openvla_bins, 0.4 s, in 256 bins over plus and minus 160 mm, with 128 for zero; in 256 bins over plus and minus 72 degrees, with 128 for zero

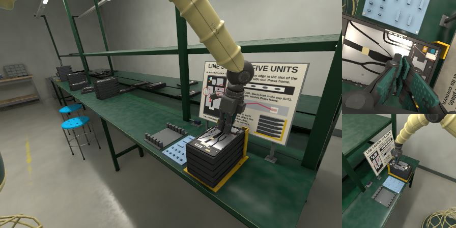R 223 56 667, -5 85 53, 72 -34 60, 3. Camera 503, -9 -91 -41

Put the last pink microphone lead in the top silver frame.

128 125 126 128 128 128 40
